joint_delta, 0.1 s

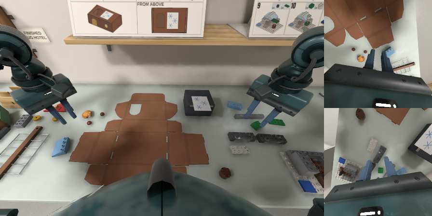R joints 109 71 -98 125 -80 95 -76, 357 -290 157, 1 -1 -100, 78 63 0, 35. L joints 95 71 -82 124 -82 100 -75, 360 293 157, 0 1 -100, -79 62 1, 19. Torso joints 305. Base. Head 0 46. Camera 110 0 454, 70 0 -72, 0 -100 0

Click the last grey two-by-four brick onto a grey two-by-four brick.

R500500500499500500499500 L500499500500500500501500 B503524500
